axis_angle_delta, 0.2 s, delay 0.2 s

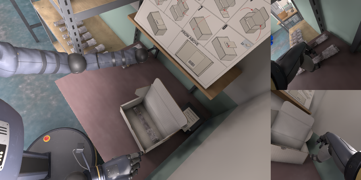R 482 -98 918, 69 16 -71, 72 -5 69, 25, tips 15 19 125, 15 75 125, 6 43 75, -10 40 66, -21 39 59. L 637 453 795, 21 8 -97, 27 -96 -2, 15, tips 16 -25 124, 16 -66 125, 6 -44 65, -9 -40 58, -21 -40 53. Base. Camera 399 -117 1528, 22 42 -88, 96 -23 13

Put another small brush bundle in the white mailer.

right position: 0.0 0.0 0.0; gripper: 2.5; thumb: 0.0 0.0 0.0; index: -0.1 0.0 0.1; middle: 0.0 0.0 0.0; ring: 0.0 0.0 0.0; little: 0.0 0.0 0.0
left position: -0.2 0.1 1.7; rotation: 0.71 0.69 0.14 0.4; gripper: 0.0; thumb: 0.1 -1.3 -0.3; index: 0.1 1.2 -0.3; middle: 0.0 -0.1 -0.2; ring: -0.1 -0.2 -0.2; little: 0.0 -0.1 -0.2
base: 0.0 0.0 0.0
